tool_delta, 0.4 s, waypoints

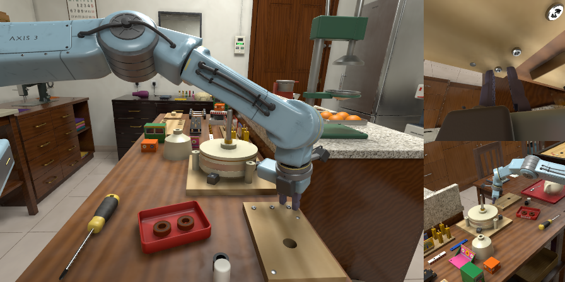R 187 278 427, 19 96 20, -71 0 71, 19. Base. Camera 312, 1 31 95, 100 -2 0

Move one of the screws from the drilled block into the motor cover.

R500502501500500500489 B500500500
